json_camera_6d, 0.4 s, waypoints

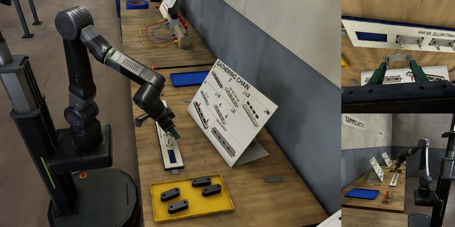R 13 74 1057, 45 58 68, -37 -57 73, 57. Base. Camera 793, 0 -79 -61
{"arm": {"position": [0.013, 0.074, 1.057], "rotation": [-0.813, 0.582, 0.038, -0.373, -0.569, 0.733], "gripper": 0.057}, "base": [0.000, 0.000, 0.000]}

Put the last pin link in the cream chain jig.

{"arm": {"position": [0.007, 0.131, 1.016], "rotation": [-0.860, 0.482, 0.164, -0.187, -0.598, 0.779], "gripper": 0.047}, "base": [0.000, 0.000, 0.000]}
